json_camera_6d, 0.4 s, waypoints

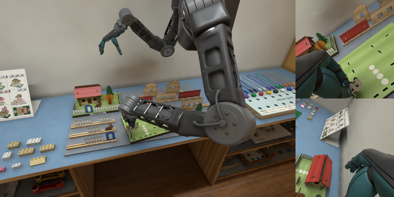R -220 -274 1014, 0 83 57, -100 -5 7, 96, tips 15 -12 123, 21 106 124, 4 106 125, -13 107 122. L -76 131 837, 2 83 56, 28 53 -80, 0, tips 16 -41 124, 21 -56 125, 5 -53 123, -10 -40 67. Base. Camera 705, 0 -82 -57
{"right": {"position": [-0.220, -0.274, 1.014], "rotation": [-0.092, 0.563, -0.822, -0.996, -0.053, 0.075], "gripper": 0.096, "thumb": [0.015, -0.012, 0.123], "index": [0.021, 0.106, 0.124], "middle": [0.004, 0.106, 0.125], "ring": [-0.013, 0.107, 0.122]}, "left": {"position": [-0.076, 0.131, 0.837], "rotation": [0.958, -0.179, 0.222, 0.285, 0.534, -0.796], "gripper": 0.000, "thumb": [0.016, -0.041, 0.124], "index": [0.021, -0.056, 0.125], "middle": [0.005, -0.053, 0.123], "ring": [-0.010, -0.040, 0.067]}, "base": [0.000, 0.000, 0.000]}

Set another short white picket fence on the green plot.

{"right": {"position": [-0.220, -0.274, 1.014], "rotation": [-0.092, 0.563, -0.821, -0.996, -0.054, 0.075], "gripper": 0.096, "thumb": [0.015, -0.012, 0.123], "index": [0.021, 0.106, 0.124], "middle": [0.004, 0.106, 0.125], "ring": [-0.013, 0.107, 0.122]}, "left": {"position": [-0.054, 0.170, 0.861], "rotation": [0.958, -0.183, 0.222, 0.286, 0.533, -0.797], "gripper": 0.000, "thumb": [0.015, -0.056, 0.119], "index": [0.020, -0.048, 0.122], "middle": [0.005, -0.047, 0.120], "ring": [-0.010, -0.040, 0.066]}, "base": [0.000, 0.000, 0.000]}
